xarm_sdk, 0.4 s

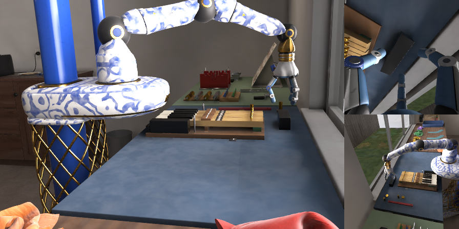R 645 247 861, 1 -1 -100, 100 0 1, 74, tips 0 -45 147, 39 23 146, -39 23 147. Base. Camera 534 -1157 1137, -23 95 -23, 97 23 -5
arm.set_servo_cartesian([644.9, 247.1, 860.5, 179.7, 0.6, 89.8])
arm.set_gripper_position(445)
arm.move_thumb(0.0, -45.2, 146.7)
arm.move_index(39.2, 22.8, 146.4)
arm.move_middle(-38.9, 22.6, 146.6)
base.move(0.0, 0.0, 0.0)

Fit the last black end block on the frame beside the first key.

arm.set_servo_cartesian([648.2, 243.5, 818.6, 179.9, 0.6, 89.4])
arm.set_gripper_position(446)
arm.move_thumb(0.0, -43.8, 146.7)
arm.move_index(38.8, 22.7, 146.5)
arm.move_middle(-38.0, 22.2, 146.6)
base.move(0.1, 0.1, 0.0)
